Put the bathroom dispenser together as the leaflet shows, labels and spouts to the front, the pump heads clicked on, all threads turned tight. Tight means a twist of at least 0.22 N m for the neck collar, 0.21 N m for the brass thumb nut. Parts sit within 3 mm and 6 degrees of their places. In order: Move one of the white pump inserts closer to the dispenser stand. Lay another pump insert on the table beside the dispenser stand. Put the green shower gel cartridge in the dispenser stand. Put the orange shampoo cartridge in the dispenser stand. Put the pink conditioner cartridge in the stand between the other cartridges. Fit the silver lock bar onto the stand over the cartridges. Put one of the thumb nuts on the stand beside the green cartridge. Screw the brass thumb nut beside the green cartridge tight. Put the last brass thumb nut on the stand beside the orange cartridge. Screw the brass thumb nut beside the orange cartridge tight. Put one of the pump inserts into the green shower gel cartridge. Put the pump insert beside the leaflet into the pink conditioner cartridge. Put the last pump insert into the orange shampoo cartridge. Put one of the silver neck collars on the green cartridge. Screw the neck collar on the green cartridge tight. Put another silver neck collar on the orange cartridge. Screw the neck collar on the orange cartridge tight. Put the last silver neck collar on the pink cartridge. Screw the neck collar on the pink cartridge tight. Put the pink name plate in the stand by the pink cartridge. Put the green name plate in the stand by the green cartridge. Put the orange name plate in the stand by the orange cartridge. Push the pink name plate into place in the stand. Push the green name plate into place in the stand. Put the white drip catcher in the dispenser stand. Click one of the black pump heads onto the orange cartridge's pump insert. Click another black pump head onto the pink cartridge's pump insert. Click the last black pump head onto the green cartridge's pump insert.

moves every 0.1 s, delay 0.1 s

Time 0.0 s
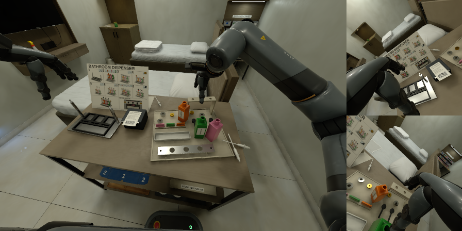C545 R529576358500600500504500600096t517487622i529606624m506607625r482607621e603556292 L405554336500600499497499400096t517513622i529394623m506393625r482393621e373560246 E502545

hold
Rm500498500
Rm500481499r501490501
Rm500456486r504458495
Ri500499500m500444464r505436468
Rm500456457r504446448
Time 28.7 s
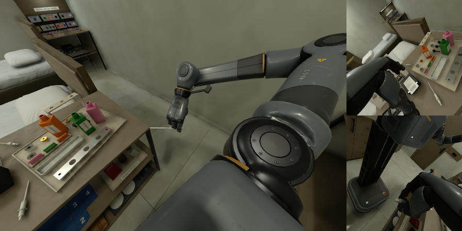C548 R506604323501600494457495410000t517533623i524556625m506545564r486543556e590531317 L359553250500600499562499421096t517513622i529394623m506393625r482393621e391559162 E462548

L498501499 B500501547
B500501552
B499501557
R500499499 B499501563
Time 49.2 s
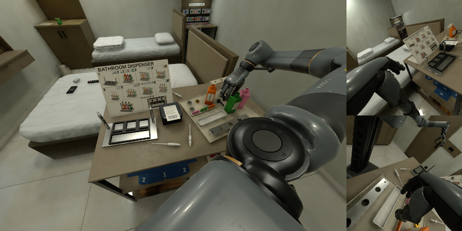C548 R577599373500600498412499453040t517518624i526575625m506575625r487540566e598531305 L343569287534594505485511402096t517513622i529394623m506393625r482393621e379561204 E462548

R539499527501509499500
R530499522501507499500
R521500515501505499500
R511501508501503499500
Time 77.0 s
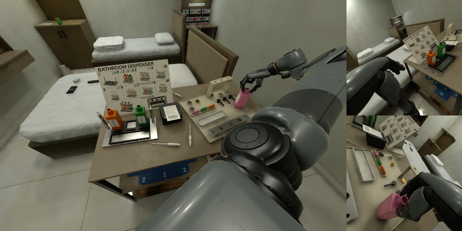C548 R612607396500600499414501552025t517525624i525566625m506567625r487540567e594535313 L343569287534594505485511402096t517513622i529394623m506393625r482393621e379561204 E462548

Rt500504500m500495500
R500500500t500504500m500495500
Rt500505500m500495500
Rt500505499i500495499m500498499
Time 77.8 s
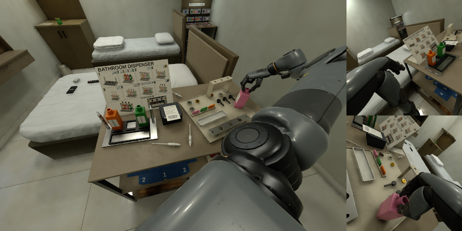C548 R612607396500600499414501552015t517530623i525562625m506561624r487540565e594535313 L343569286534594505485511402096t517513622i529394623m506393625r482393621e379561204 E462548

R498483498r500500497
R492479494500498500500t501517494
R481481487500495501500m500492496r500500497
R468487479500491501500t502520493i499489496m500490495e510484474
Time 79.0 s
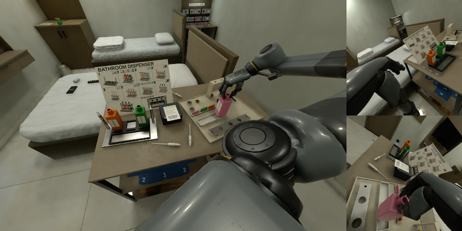C548 R568597368501600500400501508014t517530623i525562625m506561624r487542557e601521289 L343569287534594505485511402096t517513622i529394623m506393625r482393621e379561204 E462548

R448497467499484500500e500498496
R448497468499484500500
R448497471499484501500
R446498473499484501500
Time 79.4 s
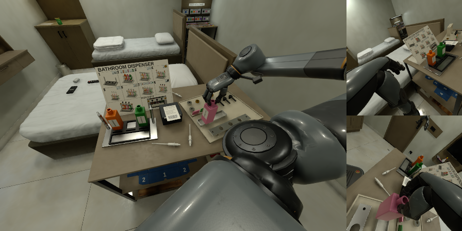C548 R545596354501600500401501483014t517531623i525562625m506561624r487542557e601520286 L343569287534594505485511402096t517513622i529394623m506393625r482393621e379561204 E462548

R445499475499484501500
R444499478500484500500
R443498480500484500500
R443498482500484501500
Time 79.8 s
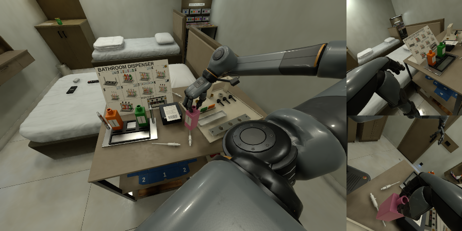C548 R520596344501600500409501459014t517531623i525562625m506561624r487542557e599522296 L343569287534594505485511402096t517513622i529394623m506393625r482393621e379561204 E462548

R442499485500484501500
R442499486500484501500
R442499486500484501500
R442498486500484500500e458523548
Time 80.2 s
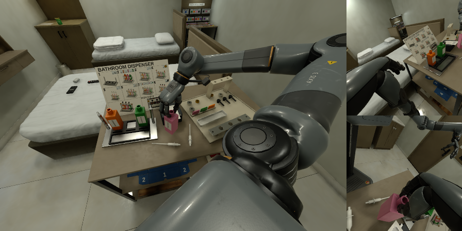C548 R495596337501600500422501438014t517531623i525562625m506561624r487542557e590530316 L343569286534594505485511402096t517513622i529394623m506393625r482393621e379561204 E462548

R441498486500484500500e451519544
R441498485500484501500e445517538
R442499485500484501500e439517532
R442499490500484500500e436513525
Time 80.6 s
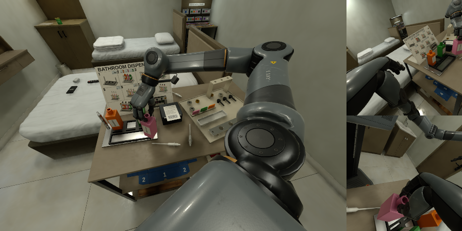C548 R469595331501600500439500420014t517531623i525562625m506561624r487542557e569539336 L343569286534594505485511402096t517513622i529394623m506393625r482393621e379560204 E462548

R442499498500484500500
R449499513500483501500
R461498534500483501500
R474499547501484501500
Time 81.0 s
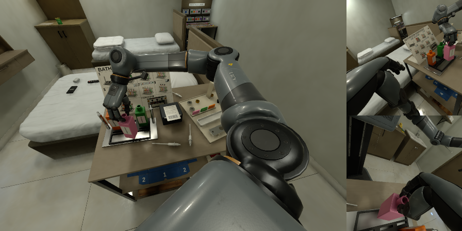C548 R446596334502600499462500408014t517531623i525562625m506561624r487542557e539545344 L343569287534594505485511402096t517513622i529394623m506393625r482393621e379561204 E462548

R484500550501485501500
R491505540501488500500
R496513524501493500500
R499514511
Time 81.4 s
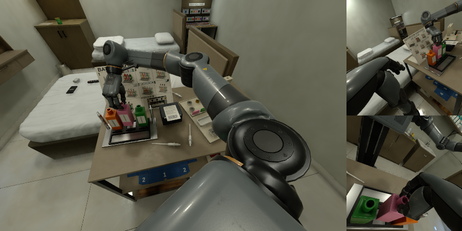C548 R438597352502600500481500402014t517531623i525562625m506561624r487542557e517548341 L343569286534594505485511402096t517513622i529394623m506393625r482393621e379561204 E462548

hold
R502500501
hold
hold
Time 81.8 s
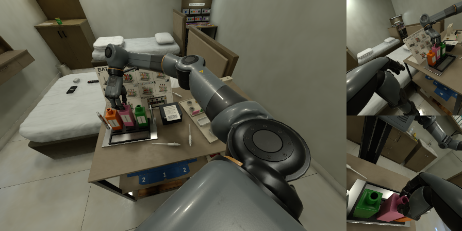C548 R438600354501600500482500402014t517531623i525562625m506561624r487542557e515550341 L343569286534594505485511402096t517513622i529394623m506393625r482393621e379561204 E462548

hold
hold
hold
hold
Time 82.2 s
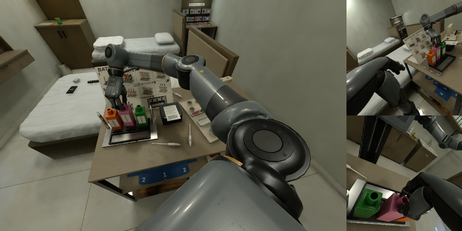C548 R438600354501600500482501402014t517531623i525562625m506561624r487542557e515550341 L343569286534594505485511402096t517513622i529394623m506393625r482393621e379561204 E462548

hold
R500502499499496499500
R500506498498492498500
R500508498
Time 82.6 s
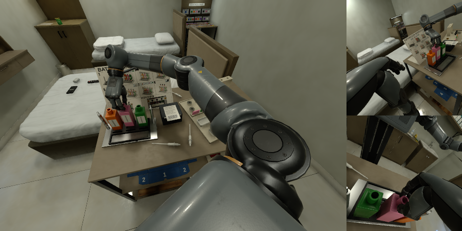C548 R438601354502600499486500401014t517531623i525562625m506561624r487542557e514550340 L343569287534594505485511402096t517513622i529394623m506393625r482393621e379561204 E462548

R500508500
R501509500500499500500
R501509499
hold
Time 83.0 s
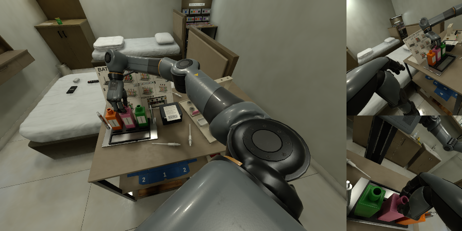C548 R438606353503600498490499401014t517531623i525562625m506561624r487542557e511553339 L343569286534594505485511402096t517513622i529394623m506393625r482393621e379561204 E462548

R500501500
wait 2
Rt501512497i500493498m500494498
R500502500t500499500i500499500m500499500
Ri500501500m500501500
Rt500499500i500502500m500502500
Rt500499500i500503500m500503500
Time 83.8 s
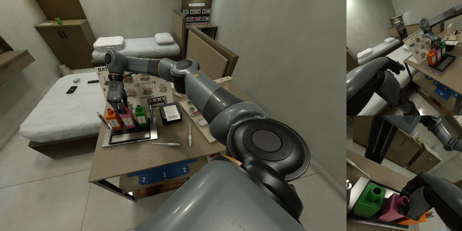C548 R438606353503600499490499401017t517528623i525563625m506561624r487542557e511553340 L343569287534594505485511402096t517513622i529394623m506393625r482393621e379561205 E462548

Rt500498500i500503500m500503500
Rt500492500i501509500m500510500r500499504
Rt500487500i501513500m500514500r500498506
Rt500483500i502517500m500518500r500499507
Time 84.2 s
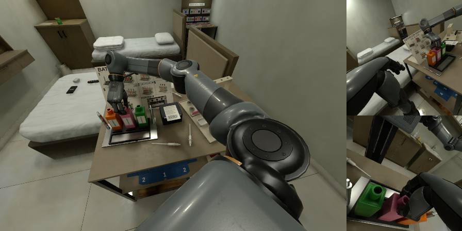C548 R438607353503600499490499401024t517526623i525567625m506566624r487542557e511553339 L343569286534594505485511402096t517513622i529394623m506393625r482393621e379561204 E462548

Ri501513500m500514500r500499506
Rr500500504
hold
Rr500500501
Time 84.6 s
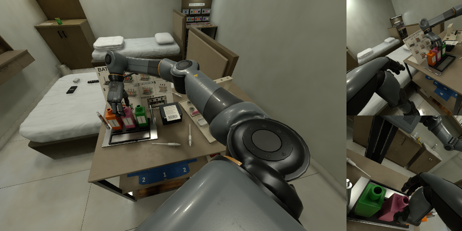C548 R438607353503600499490499401058t517510623i527584625m506584624r487540565e511553339 L343569287534594505485511402096t517513622i529394623m506393625r482393621e379561204 E462548

Rr500500501
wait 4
R501494500
R502485500
R509481500
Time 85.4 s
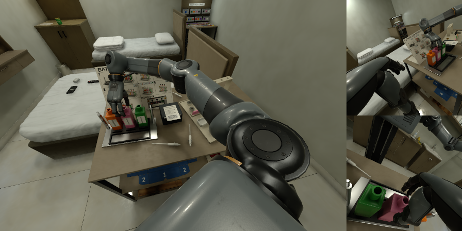C548 R438606353503600499490499401060t517509623i527585625m506585624r487540567e511553339 L343569287534594505485511402096t517513622i529394623m506393625r482393621e379561204 E462548

R521484499500498500500
R535490500500496500500
R548496501500495500500
R555499501499495500500
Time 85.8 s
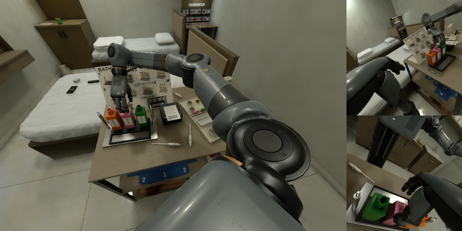C548 R447599354503600499493500400060t517509623i527585625m506585624r487540567e521549343 L343569287534594505485511402096t517513622i529394623m506393625r482393621e379561204 E462548

R557500500499494500500
R558502500500494500500
R558504500500494500500
R557506500499493500500
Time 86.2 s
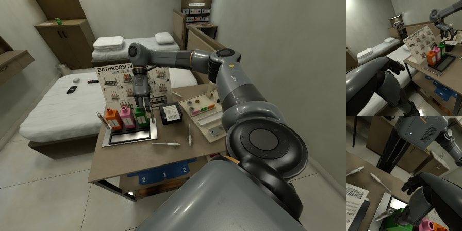C548 R472599354502600500501500400060t517509623i527585625m506585624r487540567e544546344 L343569286534594505485511402096t517513622i529394623m506393625r482393621e379561204 E462548

R557508500499493499500e542490488
R557511500499494499500
R556513500500494500500
R556515500500494500500
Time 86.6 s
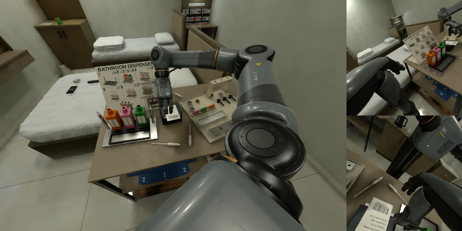C548 R497602354502600499511499401060t517509623i527585625m506585624r487540567e564542339 L343568287534594505485511402096t517513622i529394623m506393625r482393621e379560204 E462548

R555516500500494499500
R555517501499494499500
R554517501499494500500
R554517500500494500500
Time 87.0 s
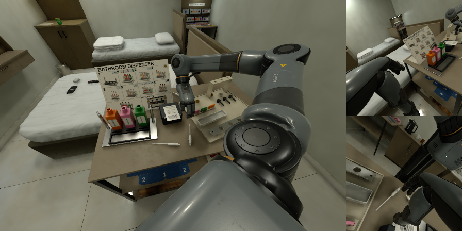C548 R521609354502600499520499402060t517509623i527585625m506585624r487540567e578539330 L343568287534594505485511402096t517513622i529394623m506393625r482393621e379560204 E462548

R555517500500494500500
R555516500500494500500
R554515500500494499500
R554515500500494499500
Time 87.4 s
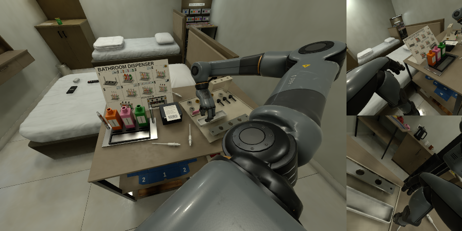C548 R546617354501600499529499404060t517509623i527585625m506585624r487540567e588535321 L343568287534594505485511402096t517513622i529394623m506393625r482393621e379560204 E462548

R554515501501494500500
R554515501501494500500
R551514500500495500500
R543512500500496500500
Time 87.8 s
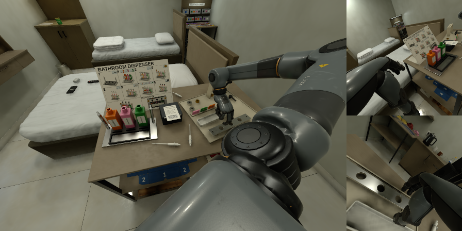C548 R570624354501600500538500407060t517509623i527585625m506585624r487540567e593531314 L343568287534594505485511402096t517513622i529394623m506393625r482393621e379560204 E462548

R532508501500496499500
R519505500
R507502500
R501500500501500500500
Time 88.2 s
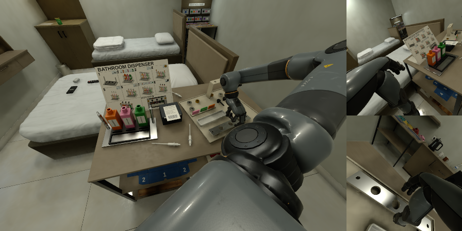C548 R584628354501600499543499410060t517509623i527585625m506585624r487540567e594530311 L343568287534594505485511402096t517513622i529394623m506393625r482393621e379560204 E462548

hold
hold
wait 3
R499500500
hold
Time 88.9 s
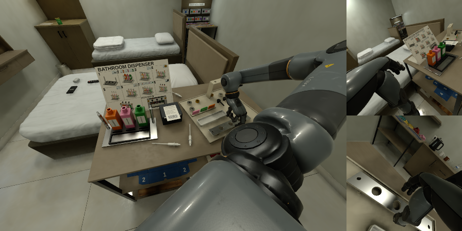C548 R585628354501600500543500410060t517509623i527585625m506585624r487540567e594529311 L343568287534594505485511402096t517513622i529394623m506393625r482393621e379560204 E462548

hold
hold
R500510500
R500520499
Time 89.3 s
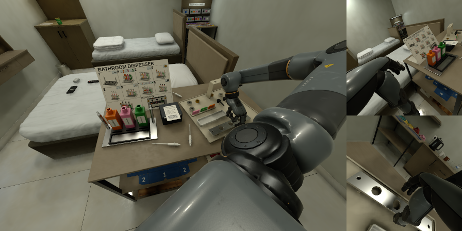C548 R585628355501600500543500410060t517509623i527585625m506585624r487540567e594530311 L343568287534594505485511402096t517513622i529394623m506393625r482393621e379560204 E462548

R500521499
R501516500
R500508500
R500502499
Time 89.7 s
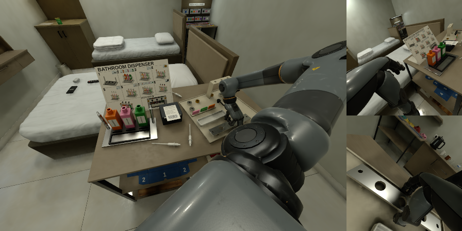C548 R585636354501600500543499410060t517509623i527585625m506585624r487540567e593533314 L343568286534594505485511402096t517513622i529394623m506393625r482393621e379560204 E462548

hold
hold
hold
hold
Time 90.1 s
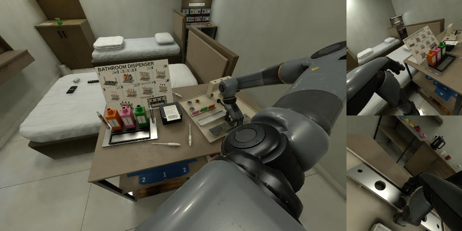C548 R585636354501600500543499410060t517509623i527585625m506585624r487540567e593533315 L343568287534594505485511402096t517513622i529394623m506393625r482393621e379560204 E462548

Ri500501499
hold
Rt500506500i500496499m500495500
Ri499494500
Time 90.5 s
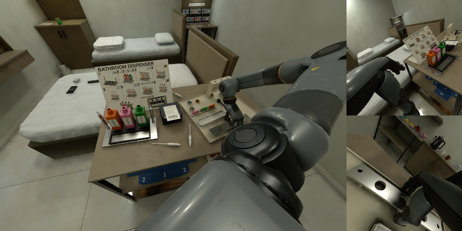C548 R585636354501600500543499410060t517509623i527585624m506585624r487540567e593533314 L343568287534594505485511402096t517513622i529394623m506393625r482393621e379560204 E462548

Rm500495500
Rt500504500i499495501m500495500
Rt500504500i500495500m500495500
Ri500495500m500495500
